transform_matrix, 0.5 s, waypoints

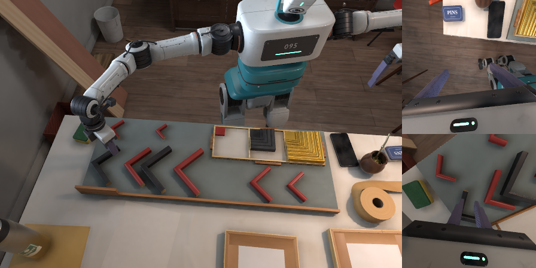R 333 -707 85, 0 1 -100, 79 62 1, 32. L 291 365 212, 0 0 -100, 0 -100 0, 128. Base. Camera 871 -448 975, -52 8 -85, 16 99 -1
right matrix: -0.616 0.788 0.000 0.333 0.788 0.616 0.011 -0.707 0.009 0.006 -1.000 0.085; gripper: 0.032
left matrix: 1.000 0.000 0.001 0.291 0.000 -1.000 -0.001 0.365 0.001 0.001 -1.000 0.212; gripper: 0.128
base: 0.000 0.000 0.000

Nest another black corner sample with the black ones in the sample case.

right matrix: -0.517 0.856 -0.003 0.331 0.856 0.517 0.003 -0.740 0.004 -0.001 -1.000 0.073
left matrix: 1.000 0.001 0.000 0.291 0.001 -1.000 0.000 0.365 0.000 0.000 -1.000 0.212
